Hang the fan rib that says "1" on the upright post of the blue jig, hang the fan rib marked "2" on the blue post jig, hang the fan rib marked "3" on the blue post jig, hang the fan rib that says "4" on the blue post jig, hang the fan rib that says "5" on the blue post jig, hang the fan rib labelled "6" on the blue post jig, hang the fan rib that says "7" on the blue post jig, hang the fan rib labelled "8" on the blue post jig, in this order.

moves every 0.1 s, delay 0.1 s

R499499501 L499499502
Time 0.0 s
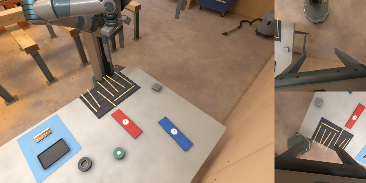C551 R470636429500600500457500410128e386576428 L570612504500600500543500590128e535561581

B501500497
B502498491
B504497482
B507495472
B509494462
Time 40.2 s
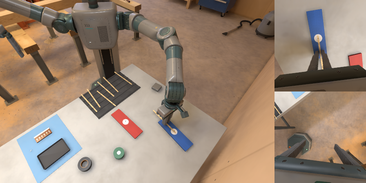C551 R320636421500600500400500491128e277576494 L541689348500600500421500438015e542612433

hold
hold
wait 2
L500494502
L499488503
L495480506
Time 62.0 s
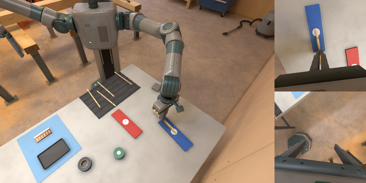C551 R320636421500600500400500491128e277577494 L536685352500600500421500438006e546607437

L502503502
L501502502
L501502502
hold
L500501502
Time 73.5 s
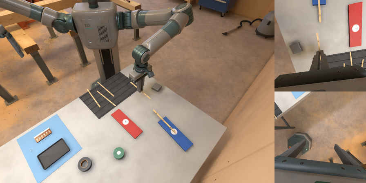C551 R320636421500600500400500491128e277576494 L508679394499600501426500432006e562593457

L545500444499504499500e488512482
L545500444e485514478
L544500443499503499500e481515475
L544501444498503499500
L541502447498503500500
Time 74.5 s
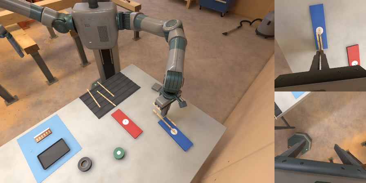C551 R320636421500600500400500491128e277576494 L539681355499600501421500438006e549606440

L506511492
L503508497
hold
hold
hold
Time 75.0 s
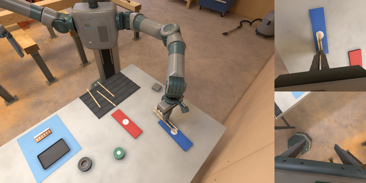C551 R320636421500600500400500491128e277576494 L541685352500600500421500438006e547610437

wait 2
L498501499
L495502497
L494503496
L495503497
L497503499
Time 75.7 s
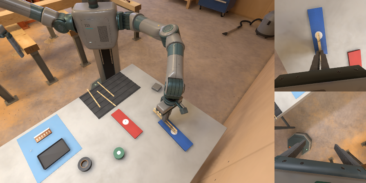C551 R320636421500600500400500491128e277576494 L540686350500600500421500438006e545610436

L499503500
L499502501
L499502501
hold
L500500502
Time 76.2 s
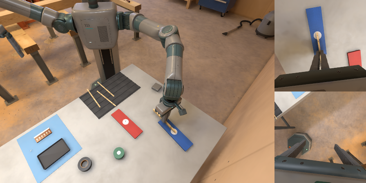C551 R320636421500600500400500491128e277576494 L539687350500600500421500438006e545611435

L501500503
L502500502
L502500501
hold
hold
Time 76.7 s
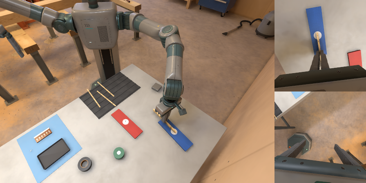C551 R320636421500600500400500491128e277576494 L539688350500600500421500439006e545611435

L500500501
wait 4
L500500501
hold
hold
L500500501500500500509
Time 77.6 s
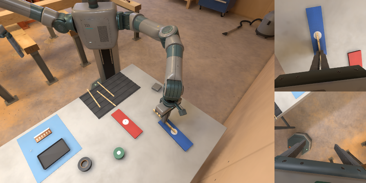C551 R320636421500600500400500491128e277576494 L539688350500600500421500438006e545611435

hold
hold
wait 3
L501494502
L500488502
L494481506
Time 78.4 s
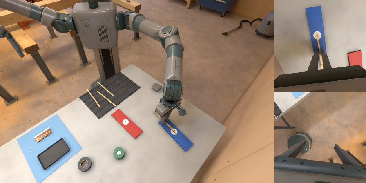C551 R320636421500600500400500491128e277576494 L539688350500600500421500438015e545611435

L486477511
L474478519500499500500
L464481526
L454487533500498500500e510478514
L447492537500498501500e508478514
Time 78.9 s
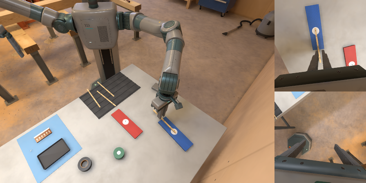C551 R320636421500600500400500491128e277576494 L532681354500600500422500438015e547605438

L443495540500497501500
L441497541
L441499541501497501500
L441500542501497501500
L440500541
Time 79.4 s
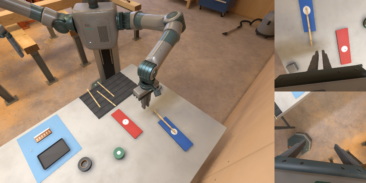C551 R320636421500600500400500491128e277577494 L511679369501600499424500435015e550597444

L440499542501497501500
L440499541e483484495
L440499541501497501500
L441499541
L441499542500497500500
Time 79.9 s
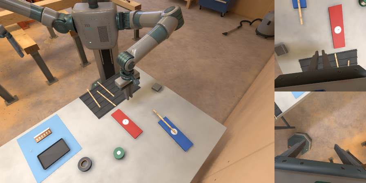C551 R320636421500600500400500491128e277576494 L487679384500600499426500433015e545590443

L441499541
L442500541500498500500
L445502539501498501500
L450504536501498501500
L458507530501498501500e469492489
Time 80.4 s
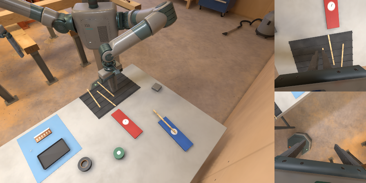C551 R320636421500600500400500491128e277576494 L464679399501600499428500430015e534584439

L466509524e472494490
L476510518e479499491
L484511513500499501500
L492509508
L496507504
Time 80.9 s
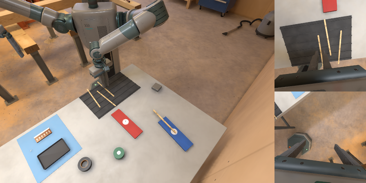C551 R320636421500600500400500491128e277576494 L450682408500600500430500429015e524582435

hold
L500502501500500500500
L501500501
hold
hold
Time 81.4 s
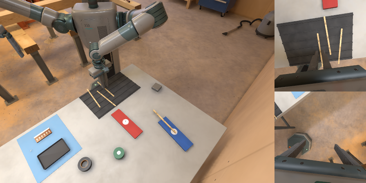C551 R320636421500600500400500491128e277576494 L449685409500600500430500429015e523583434

L501509500
L501518500
L501520500
L501516501
L501510501
L500506501
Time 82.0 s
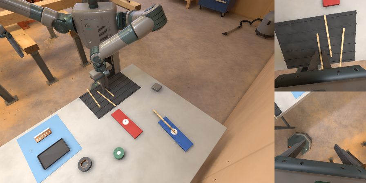C551 R320636421500600500400500491128e277576494 L449690409500600500430500429015e522586433

hold
hold
hold
L501500501500500500497
hold
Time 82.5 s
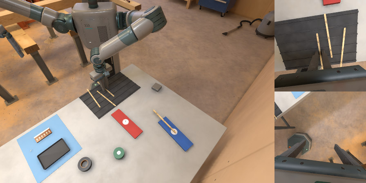C551 R320636421500600500400500491128e277576494 L449691409500600500430500429015e522586432

L501500501500500500497
L501500501500500500497
hold
L501500501500500500497
hold
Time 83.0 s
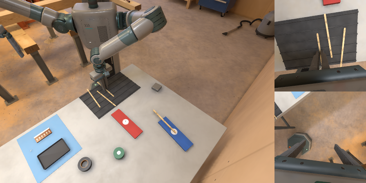C551 R320636421500600500400500491128e277576494 L449691408500600500430500429006e522587432

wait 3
L501495501
L502489501
L505479498
L511472494
L522470486500501500500
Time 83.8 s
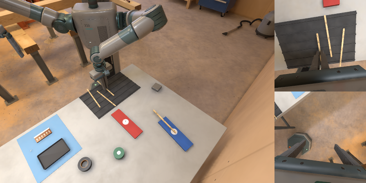C551 R320636421500600500400500491128e277576494 L449689408500600500430500429006e523585433

L534472478
L545479470500502500500
L553486465500502500500
L558492462500503500500e533511512
L560496460500503500500
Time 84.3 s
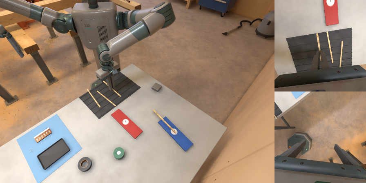C551 R320636421500600500400500491128e277576494 L462679399500600500429500430006e533585438

L561498460
L561500460499503500500
L562500460
L562500459499503499500
L562499459
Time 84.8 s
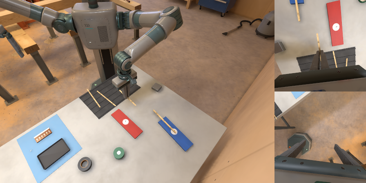C551 R320636421500600500400500491128e277576494 L488679382499600500426500433006e544591442

L561500459499503499500
L561499460
L561500460499503500500e500516493
L561499460
L560500460499503500500
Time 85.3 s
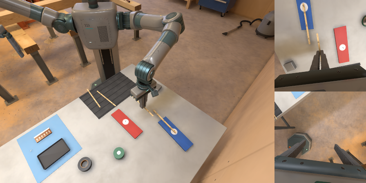C551 R320636421500600500400500491128e277576494 L512679366499600500424500435006e549598442

L556502462
L551505465499502499500
L543508471499502499500
L535511477
L525512484
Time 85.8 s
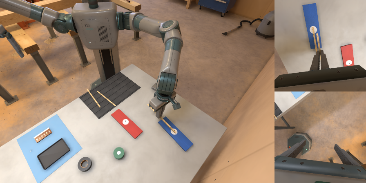C551 R320636421500600500400500491128e277577494 L532681352499600501422500438006e545605437

L516512489499501499500
L508510494
L504507498
L502504500
hold
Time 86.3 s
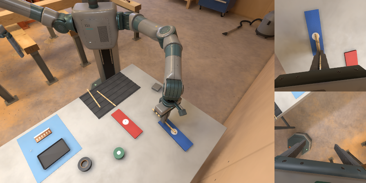C551 R320636421500600500400500491128e277577494 L538685348500600500421500439006e542611433

hold
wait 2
L503501504
L506502506
L507503507
L505503506
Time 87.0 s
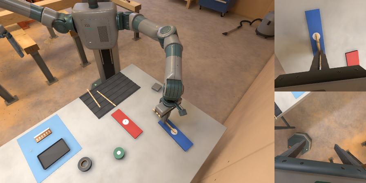C551 R320636421500600500400500491128e277577494 L539686349500600500421500439006e542611434

L503503504
L501503502
L501503502
L501502502
hold
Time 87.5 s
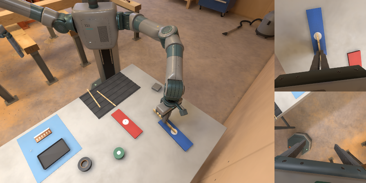C551 R320636421500600500400500491128e277577494 L540687349500600500421500439006e544611435

L500500502
hold
L499499500
L500499500
L501499500
hold
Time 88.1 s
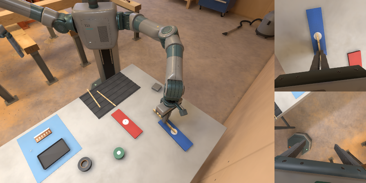C551 R320636421500600500400500491128e277577494 L540688349500600500421500439006e544611435

L501500502
hold
hold
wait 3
L500500501
L500500501500500500509
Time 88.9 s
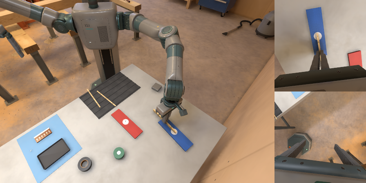C551 R320636421500600500400500491128e277577494 L540688349500600500421500439006e544612435

hold
hold
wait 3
L501494502
L499489502
L494482504
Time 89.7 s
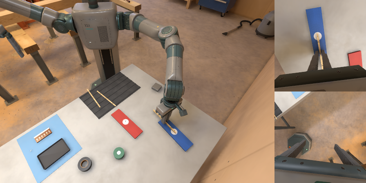C551 R320636421500600500400500491128e277577494 L540688349500600500421500439015e544612435

L485478508
L472478513
L460481517
L449487521
L442492524e497481504
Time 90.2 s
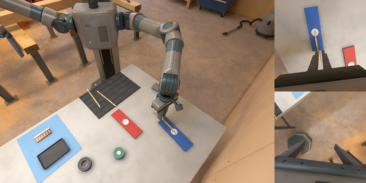C551 R320636421500600500400500491128e277577494 L533681352500600500421500439015e545606437

L438496526e494482502
L437497527
L436498528
L436499527
L436499527
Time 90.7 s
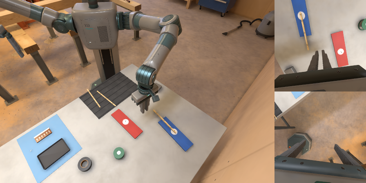C551 R320636421500600500400500491128e277576494 L509679361501600499421500439015e544598438

L435499527
L435499527
L436499527e472488489
L436499527
L436499527
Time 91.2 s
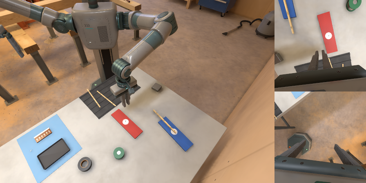C551 R320636421500600500400500491128e277576494 L483679371500600499421500439015e536594436

L436499527
L436499527
L436500527
L437500527
L440502525
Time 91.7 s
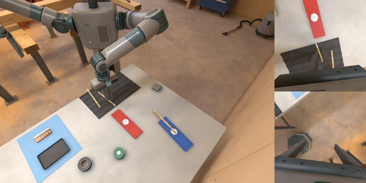C551 R320636421500600500400500491128e277576494 L458679381500600500421500439015e523589431

L445504523e459496490
L454506520e463497492
L463509517
L474510512
L483510508
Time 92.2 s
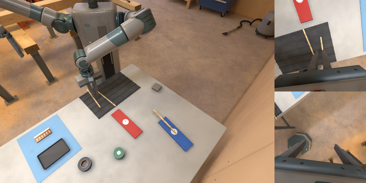C551 R320636421500600500400500491128e277576494 L436681389500600500421500439015e508587428

L491509505
L496507503
hold
hold
hold
